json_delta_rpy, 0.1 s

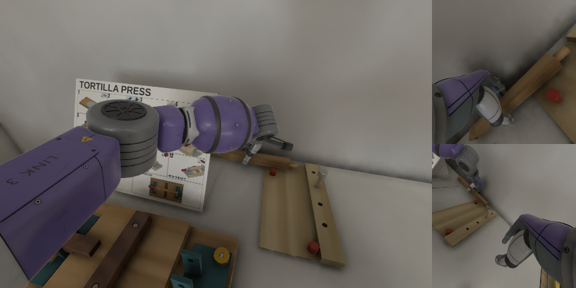R 438 -299 184, 0 0 -100, 97 26 0, 17, tips 15 24 125, 15 69 126, 6 43 74, -10 40 66. L 693 49 25, 3 25 -97, -100 4 -2, 45, tips 15 -17 124, 24 -77 125, 6 -76 126, -10 -40 66. Base. Camera 177 22 444, 78 20 -59, 25 -97 0

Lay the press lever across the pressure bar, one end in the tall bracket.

{"left": {"grip": 0.39, "thumb": {"thumb_x": 0.0, "thumb_y": -2.5, "thumb_z": 0.0}, "index": {"index_x": 0.0, "index_y": 2.1, "index_z": 0.0}, "middle": {"middle_x": -0.3, "middle_y": 5.8, "middle_z": -0.5}}}
